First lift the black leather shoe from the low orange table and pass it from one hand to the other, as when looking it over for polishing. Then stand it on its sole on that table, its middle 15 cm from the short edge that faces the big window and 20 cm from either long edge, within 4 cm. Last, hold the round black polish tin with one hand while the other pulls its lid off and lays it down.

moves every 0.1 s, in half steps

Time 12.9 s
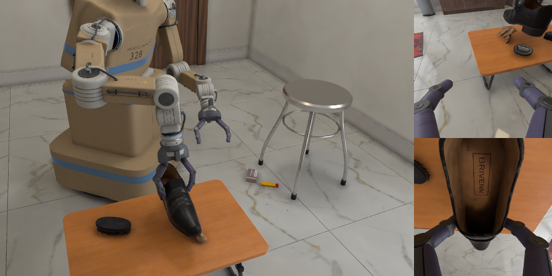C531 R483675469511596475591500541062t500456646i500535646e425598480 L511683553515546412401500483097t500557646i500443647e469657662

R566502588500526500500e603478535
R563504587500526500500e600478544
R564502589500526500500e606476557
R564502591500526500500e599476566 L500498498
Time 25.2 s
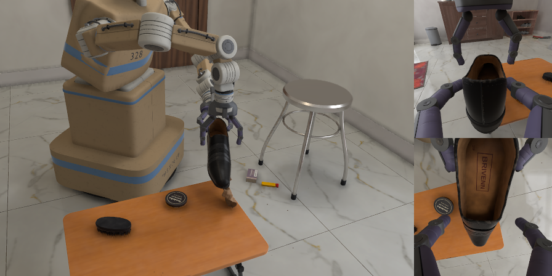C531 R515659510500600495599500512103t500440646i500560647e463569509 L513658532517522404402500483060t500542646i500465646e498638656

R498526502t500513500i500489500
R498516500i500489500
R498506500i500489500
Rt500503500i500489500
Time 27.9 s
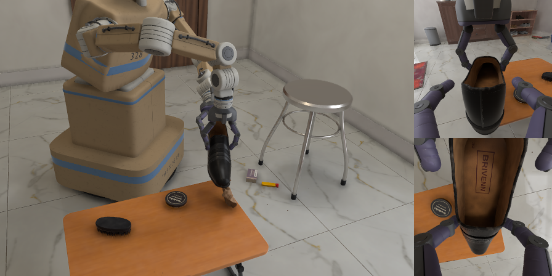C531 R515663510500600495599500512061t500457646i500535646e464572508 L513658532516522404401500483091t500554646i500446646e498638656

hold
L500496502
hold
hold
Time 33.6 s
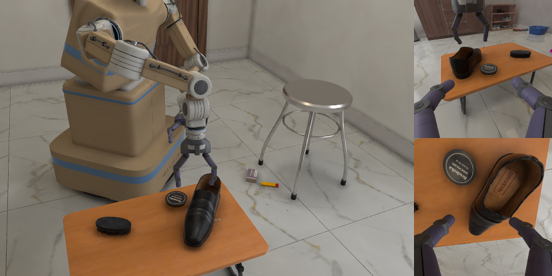C531 R495677480503597477599501515087t500447647i500550648e447583490 L484678543502526403400500498090t500554646i500447646e489649666

R471512522502462502500e469504482 L486506500
R469512522502462500500e465514478 L494500501500502500500
R470512520502462502500e465516480
R470510520502462502500 L502496502
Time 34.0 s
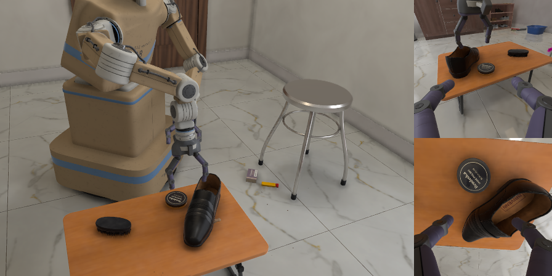C531 R489681485508598480589501545093t500445646i500554647e440584485 L482679543500526403400500500090t500554646i500447646e489649665

R470510520500460502500
R471510522500460500500
R472510522502460500500
R474510517502462502500
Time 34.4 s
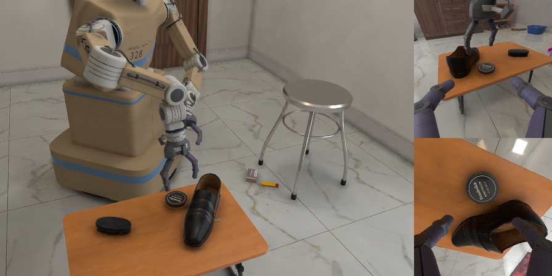C531 R483684489513598484573501569093t500445646i500554647e433586482 L482680543500526403400500500090t500554646i500447646e489649665

R478512515502462502500
R483510512502462500500e475518491
R489510507502462500500
R493510505500460502500
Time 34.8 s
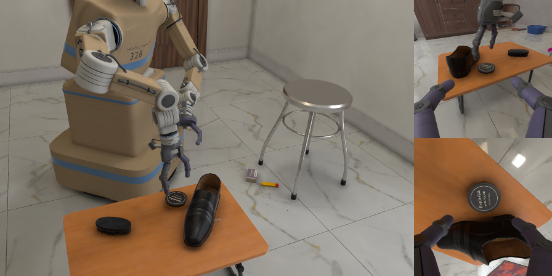C531 R480687491516598489551501586093t500445646i500554647e427588480 L482680543500526403400500500090t500554646i500447646e489649665

R494508503500462502500
R494510503502460500500
R494510503502460500500
R494510503500462500500
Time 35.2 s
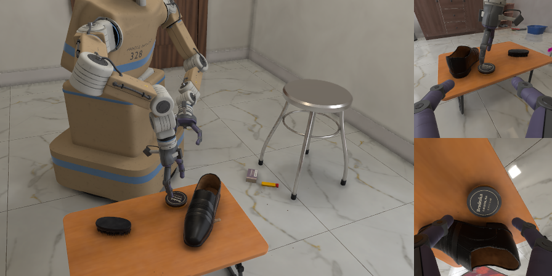C531 R479690491518598495525500597093t500445646i500554647e424590479 L482680543500526403400500500090t500554646i500447646e489649665

R495510505500464500500
R495514505500464502500e494516499
R496522502502472502500e504518501
R496530501502482500500
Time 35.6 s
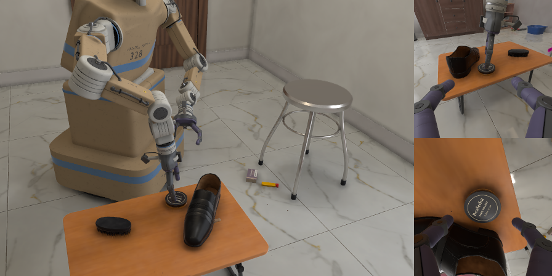C531 R478694492517598500503500600093t500445646i500554647e423592479 L482680543500526403400500500090t500554646i500447646e489649665

R498528500
R498520502
R498508502498500500500
hold
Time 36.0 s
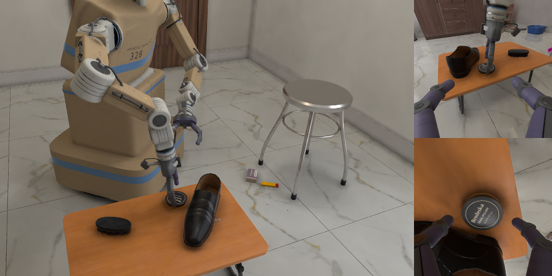C531 R478698492518598500500500600093t500445646i500554647e425595480 L482679543500526403400500500090t500554646i500447646e489649665

hold
hold
R502500502
R504506501
R502508502
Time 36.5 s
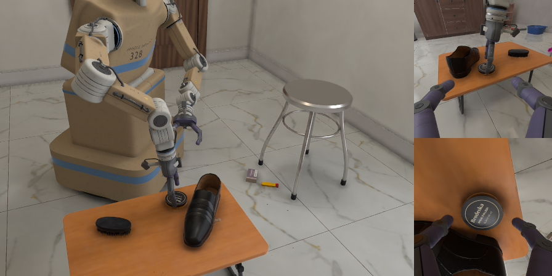C531 R479699492518598500500500600093t500445646i500554647e425595480 L482680543500526403400500500090t500554646i500447646e489649665

R500508500
R500506500
R500508500
R500508502
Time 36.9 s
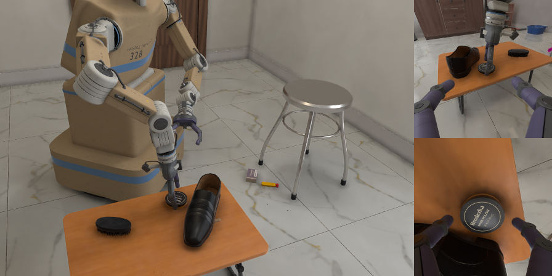C531 R479701492518598500501500600093t500445646i500554647e426596480 L482680543500526403400500500090t500554646i500447646e489649665

R500508502
R500506500
R500506500
R498508500
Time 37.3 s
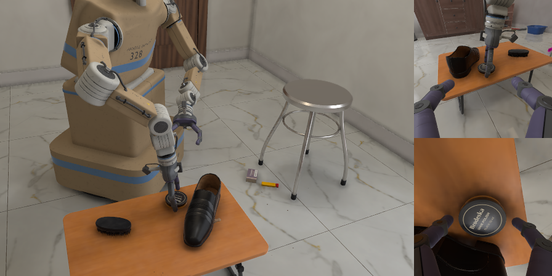C531 R479704492518598500501500600093t500445646i500554647e427597481 L482679543500526403400500500090t500554646i500447646e489649665

R498508502
R498508502
R500508500
R500508500
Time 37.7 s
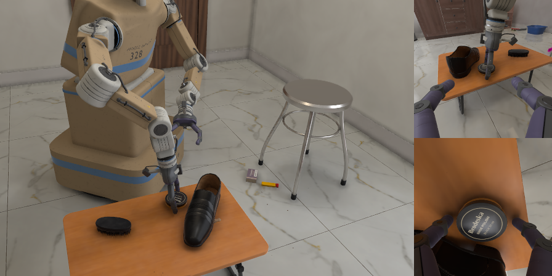C531 R479706492518598500500500600093t500445646i500555646e428599481 L482679543500526403400500500090t500554646i500447646e489649665

R500496502
R498494502
hold
hold
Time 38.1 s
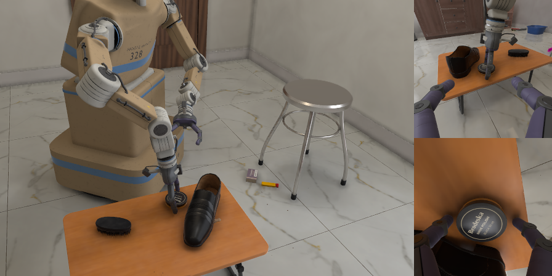C531 R479706492518598500500500600094t500445646i500555646e427599481 L482680543500526403400500500090t500554646i500447646e489649665

R500496500
hold
Rt500514500i500489500
R500492500t500515500i500488500
R500490500t500504500i500495500
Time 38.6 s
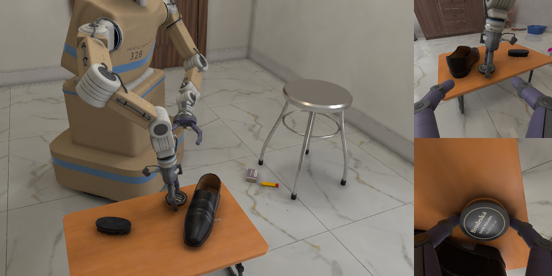C531 R479705492518598500500500600074t500457646i500547646e427598481 L482680543500526403400500500090t500554646i500447646e489649665

Ri500495500
Rt500501500i500485499
Rt500517498i500467494
Rt500531494i500455486
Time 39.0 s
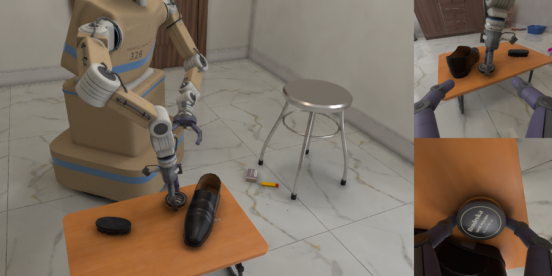C531 R479705492518598500501500600069t500454646i500540646e427598481 L482680543500526403400500500090t500554646i500447646e489649665

Rt500532494i500458487
Rt500535492i500456485
Rt500534493
Ri500455485
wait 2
R499486504
R499474506 L500496502
